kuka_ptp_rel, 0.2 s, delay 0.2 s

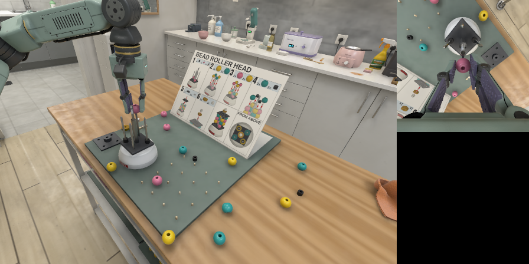R joints -52 114 67 106 59 104 84, 636 -60 188, 0 0 -100, -55 83 0, 26. Torso joints 603. Base. Camera 300 -506 470, 69 44 -57, 57 -82 6

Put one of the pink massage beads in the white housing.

PTP_REL {A1 -0.50, A2 -1.18, A3 2.22, A4 2.42, A5 1.60, A6 -2.48, A7 -0.46}
GRIP(18.4)
SET_torso({t1 -1.4})
